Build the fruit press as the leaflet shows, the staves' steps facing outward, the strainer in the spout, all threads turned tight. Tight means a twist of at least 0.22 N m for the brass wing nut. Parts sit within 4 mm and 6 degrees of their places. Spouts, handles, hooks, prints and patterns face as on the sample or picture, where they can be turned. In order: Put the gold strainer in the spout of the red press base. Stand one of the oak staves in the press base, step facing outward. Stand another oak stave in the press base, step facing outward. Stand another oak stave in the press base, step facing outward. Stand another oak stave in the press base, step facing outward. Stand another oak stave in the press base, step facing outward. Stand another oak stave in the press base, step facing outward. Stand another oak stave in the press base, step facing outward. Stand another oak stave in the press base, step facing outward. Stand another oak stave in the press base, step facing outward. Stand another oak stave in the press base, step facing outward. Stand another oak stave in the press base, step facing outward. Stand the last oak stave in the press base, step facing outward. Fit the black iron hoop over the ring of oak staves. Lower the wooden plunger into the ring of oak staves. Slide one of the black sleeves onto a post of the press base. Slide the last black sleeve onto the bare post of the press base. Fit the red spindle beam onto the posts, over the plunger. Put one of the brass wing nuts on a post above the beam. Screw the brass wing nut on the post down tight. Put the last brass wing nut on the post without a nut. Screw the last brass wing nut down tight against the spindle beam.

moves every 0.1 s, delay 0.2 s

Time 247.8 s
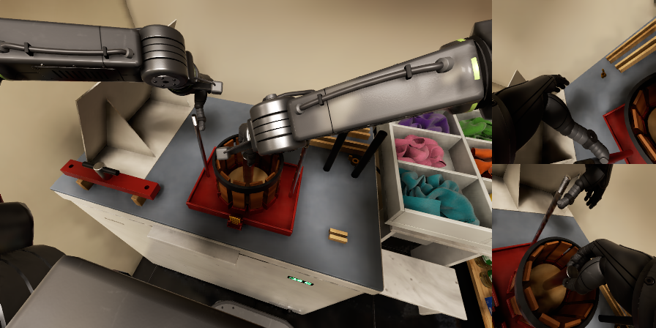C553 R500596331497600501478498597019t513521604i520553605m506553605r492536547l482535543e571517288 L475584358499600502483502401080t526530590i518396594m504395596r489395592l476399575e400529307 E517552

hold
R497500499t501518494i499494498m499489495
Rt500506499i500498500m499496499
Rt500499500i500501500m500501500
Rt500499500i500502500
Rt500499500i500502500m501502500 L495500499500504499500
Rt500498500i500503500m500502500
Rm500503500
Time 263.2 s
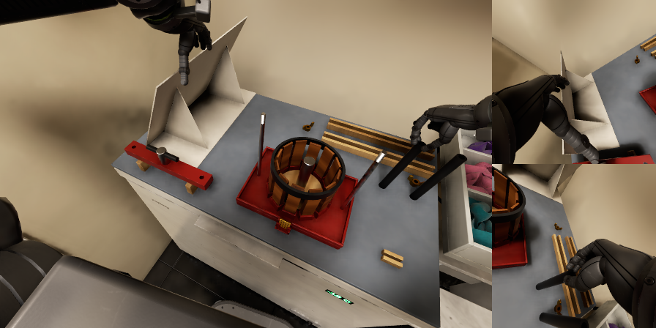C553 R595587335500600500469500595008t513528604i519547605m505551605r491535549l482534545e624535241 L475557358500600502480502402080t513526594i518396594m504395596r489395592l476399575e401519302 E517552

R476449492500500503500t499496502i501501501m501501502r500499507l500498506
R480463493500500503500t499498502i501499501m501498501
Rt500500502i500498501m500497501
Rt500503500i500496500m500495500
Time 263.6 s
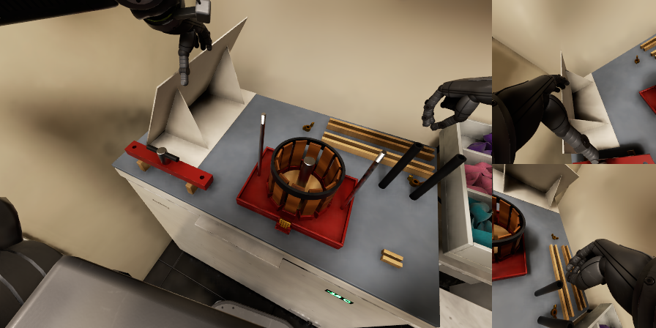C553 R590571333498600501469499595002t513532603i520545604m505548604r491535550l482534545e623530240 L475557358500600502480502402080t513526594i518396594m504395596r489395592l476399575e401519302 E517552

R499499499t500505500m500495500
Rt500505500
hold
R501500498t500500499i499500500m500501500
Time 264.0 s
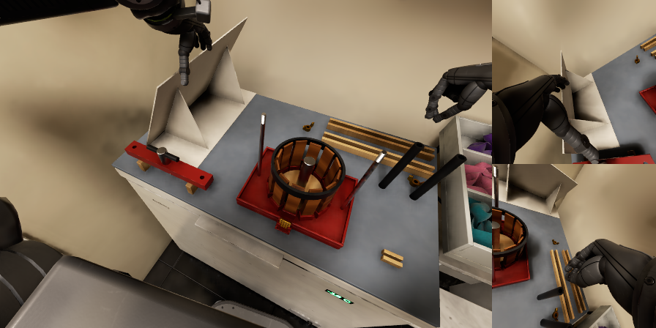C553 R587566332496600501469498595000t513533604i520542605m505544605r491534556l482532550e623529240 L475557358500600502480502402080t513526594i518396594m504395596r489395592l476399575e401519302 E517552

R507503497t500494500i500506501m500507500
R516508495500500499500t500485500i501515501m501516500
R529514492t500482500i501518500m500517500
R539520489500500498500i499514499m499514500
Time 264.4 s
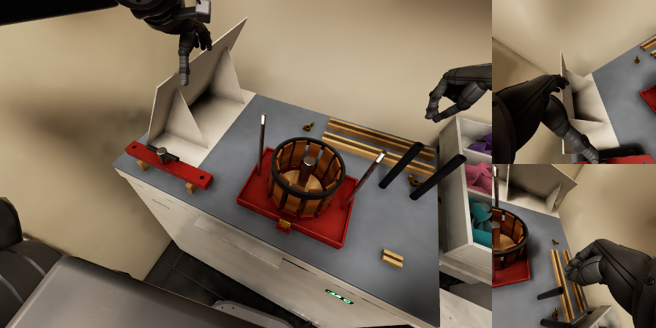C553 R587567332496600501469498595000t513533604i520544605m506545605r491534556l482532550e623529240 L475557358500600502480502402080t513526594i518396594m504395596r489395592l476399575e401519302 E517552

R547525487i499508500m499507500
R548528486499500498500i499504500
R542528488499500498500
R531526491e503510490
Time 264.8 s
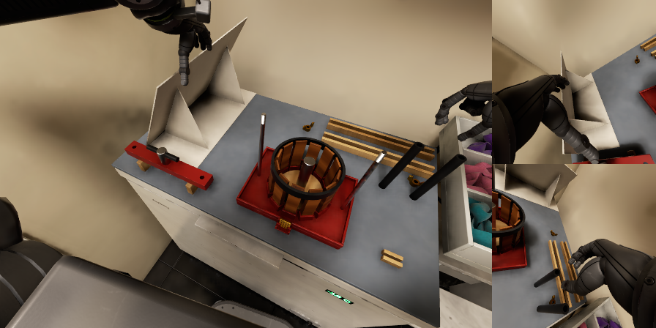C553 R600573329498600501469499595034t512516604i520562605m505563606r491534556l482532550e625534234 L475557358500600502479502402080t513526594i518396594m504395596r489395592l476399575e401519302 E517552

R518521494e501504496
R509514497e500501499
R502507498e500501501
hold
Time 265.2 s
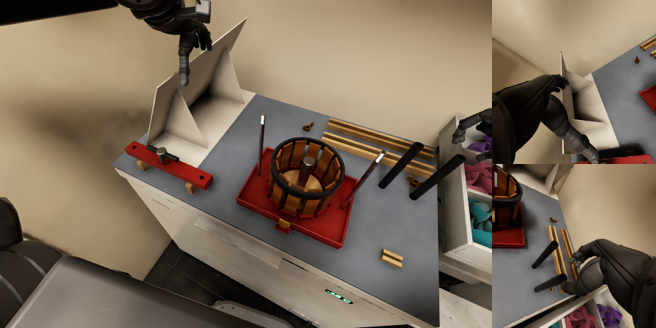C553 R612583326499600500469500595036t512515604i520564606m505564606r491534556l482532550e627539230 L475557358500600502479502402080t513526594i518396594m504395596r489395592l476399575e401519302 E517552

R499500499
hold
hold
hold
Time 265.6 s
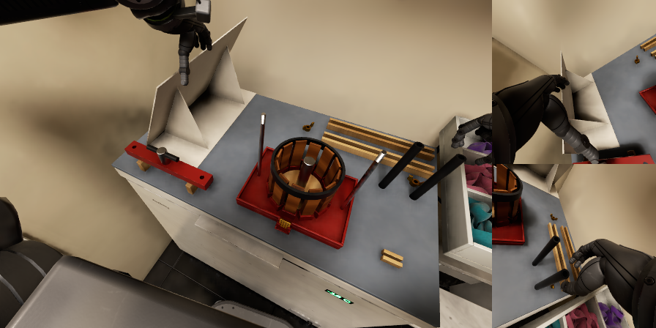C553 R613585326500600500469500595036t512515604i520564606m505564606r491534556l482532550e627539230 L475557358500600502480502402080t513526594i518396594m504395596r489395592l476399575e401519302 E517552

hold
hold
R499499500
hold
hold
R499499499
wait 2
R499502498
R498506498
R497511498
R497515498
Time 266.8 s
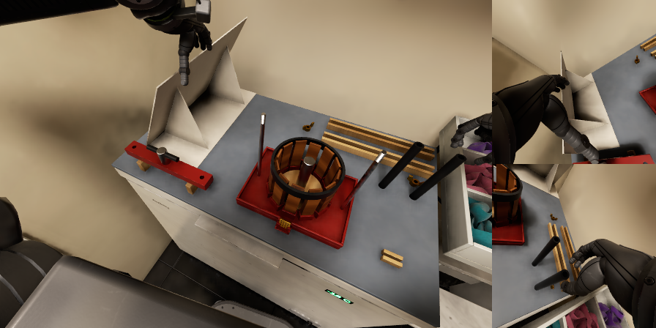C553 R613585326500600500469500595036t512515604i520564606m505564606r491534556l482532550e627539230 L475557358500600502480502402080t513526594i518396594m504395596r489395592l476399575e401519302 E517552

R498514499
R499511499
hold
hold
